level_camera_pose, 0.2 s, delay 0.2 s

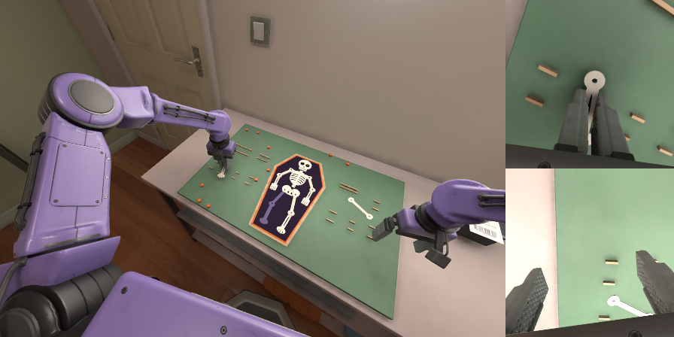R 390 512 172, 0 100 0, -96 0 28, 94. L -115 575 495, 0 100 0, 98 0 -22, 11. Base. Head 16 50. Camera 1410, 0 77 64, 100 0 0
R598628293500600500404500528094 L471644374500600500598500478011 B500500500 E500500

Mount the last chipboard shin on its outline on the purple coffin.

L482636362500600501596500472000
